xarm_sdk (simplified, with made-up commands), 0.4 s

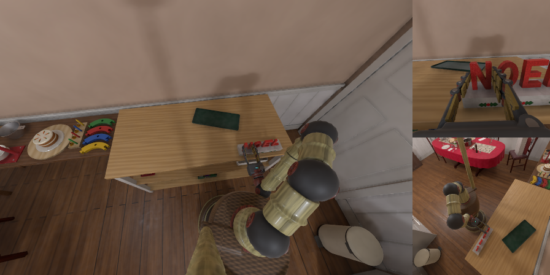R 485 9 880, 94 34 -7, 34 -94 0, 53. Base. Camera 42 203 1727, 48 11 -87, 21 -98 0
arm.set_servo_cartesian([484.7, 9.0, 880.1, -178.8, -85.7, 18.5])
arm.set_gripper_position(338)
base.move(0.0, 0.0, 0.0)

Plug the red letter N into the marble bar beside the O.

arm.set_servo_cartesian([484.3, 9.7, 880.8, -177.6, -85.2, 17.4])
arm.set_gripper_position(436)
base.move(-0.1, 0.1, 0.0)
